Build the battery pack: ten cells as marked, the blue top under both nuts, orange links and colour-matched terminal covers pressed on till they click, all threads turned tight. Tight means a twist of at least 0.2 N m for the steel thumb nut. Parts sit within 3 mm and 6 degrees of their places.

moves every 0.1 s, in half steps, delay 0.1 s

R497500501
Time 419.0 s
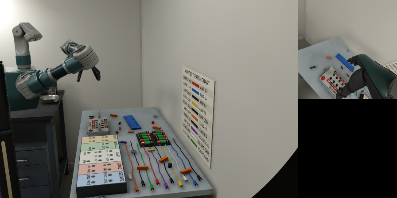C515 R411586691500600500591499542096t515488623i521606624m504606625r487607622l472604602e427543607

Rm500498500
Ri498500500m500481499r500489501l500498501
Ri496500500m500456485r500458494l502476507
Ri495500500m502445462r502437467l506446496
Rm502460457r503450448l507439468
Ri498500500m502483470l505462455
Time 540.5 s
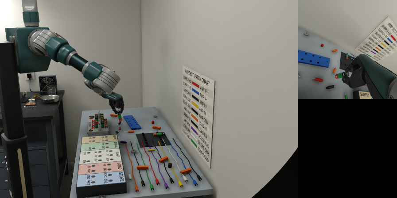C515 R458625652517598500598483493005t515533625i516561626m507545563r490543556l478542551e454567578

R437488524490464505500e506500522
R437488524490464505500e507500526
R435488524488464504500e506504528
R435490524488464502500e503506531
R435492524488462502500e502506533
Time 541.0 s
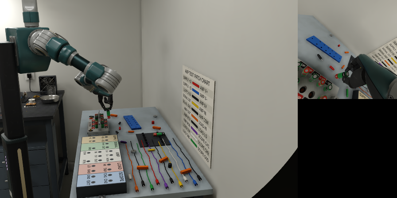C515 R442622659514599495596487527005t515533625i516561626m507545563r490543556l478542551e456568586

R437498523488462504500e502506533
R440512521488464504500e500510532
R450530519490468503500e497512525
R465550512493474502500e493512512
R478556506496482500500
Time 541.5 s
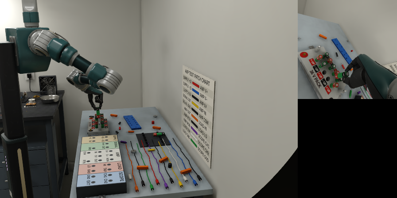C515 R427624665515598489582494557005t515533625i516561626m507545563r490543556l478542551e456571595

R490546503498490499500
R496528500
R498512499
R498502499500500500500
hold
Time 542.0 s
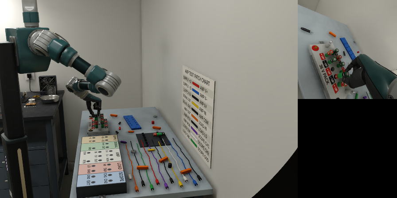C515 R425634665516598488576495564005t515533625i516561626m507545563r490543556l478542551e454574595

hold
R497500501
R498504499502498501500
R499508497
R499508497502500501500
R498508499
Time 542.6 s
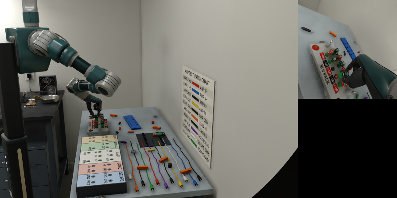C515 R425636665515598489576495565005t515533625i516561626m507545563r490543556l478542551e454574594

R497510501
R497510501
R497510501
R498510499
R498512499
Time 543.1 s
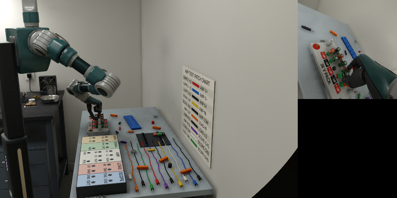C515 R425638665515598489576495565005t515533625i516561626m507545563r490543556l478542551e453574593

R498512499
R496510500
R496510500
R497510501
R497508501
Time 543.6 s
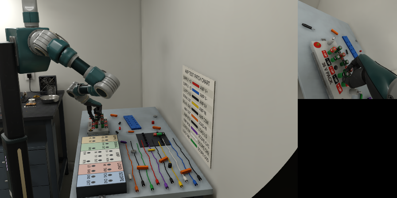C515 R425642665515598489576495565005t515533625i516561626m507545563r490543556l478542551e453576593

R497506501e503496503
hold
R498502499
R498500499
hold
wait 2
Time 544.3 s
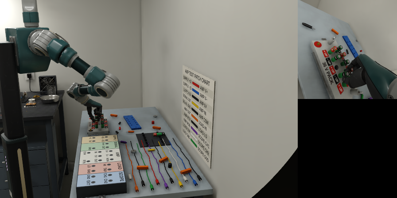C515 R426642665515598489576495565005t515533625i516561625m507545563r490543556l478542551e453575594

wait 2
Rt501508498i501493498
Rt500499500i500499500
R497500501500498500500i500501500
Rt500499500i500502500
R496498499t500498500i500502500
Rt500497500i499503500
R497490501t500497500
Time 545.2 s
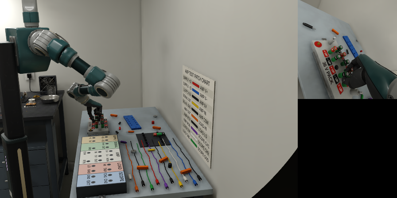C515 R425642665515598489575495565009t515530625i515564626m507545563r490543556l478542551e453575594

R497482501500502500500m500498503r500500503l500499503
R497476501m500499503r500499503
R496476500m499499507r500498507l501498506
R497484501r500499504
Rr500500504l500500503
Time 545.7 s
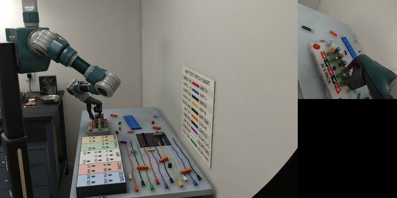C515 R425638665515598489576496565012t515528625i515566626m506543568r490541561l478540556e453574593

R498500499m500500502r500500502l500500502
Rm500500502r500500502l500500502
Rm500500502r500500502
Rt500501500m500500502
Rm500500502r500499501
hold
Rr500499501
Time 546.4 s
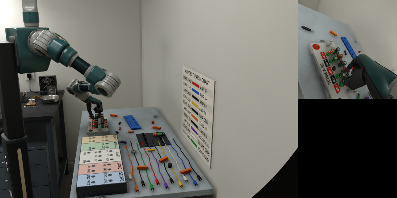C515 R425637665515598489576496565011t515529625i515566626m506543574r490540566l478539559e454574593

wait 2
R497500501e494508489
Re481522473
Re470532462
Re464536460
Re463536462
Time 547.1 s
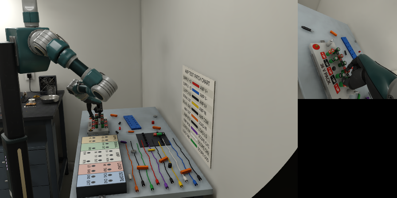C515 R425638665515598489576496565011t515529625i515566626m506543574r490540566l478540559e450578589

Re460534465
Re458532466
Re455532467
hold
Re487508489
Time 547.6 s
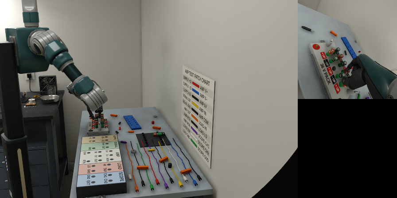C515 R425638665514598489576496565011t515529625i515566626m506543574r490540566l478540559e439587581

hold
hold
hold
R512490496501494498500
R532482489500488500500
